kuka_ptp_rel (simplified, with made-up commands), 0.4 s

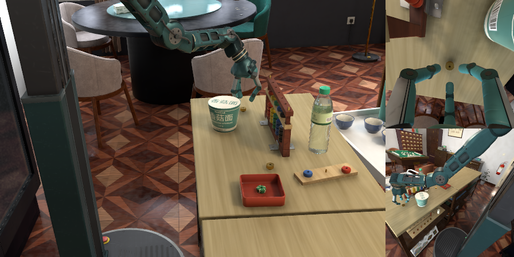R joints -34 31 53 -36 -62 -116, 528 234 857, 0 -1 -100, -95 32 0, 43, tips 0 -30 153, 26 15 152, -25 15 152. Torso joints 793. Base. Camera 222 -1224 1492, 6 89 -46, 100 -9 -4

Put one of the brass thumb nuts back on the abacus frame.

PTP_REL {A1 0.05, A2 0.59, A3 -2.57, A4 -0.09, A5 1.98, A6 -0.02}
GRIP(43.2)
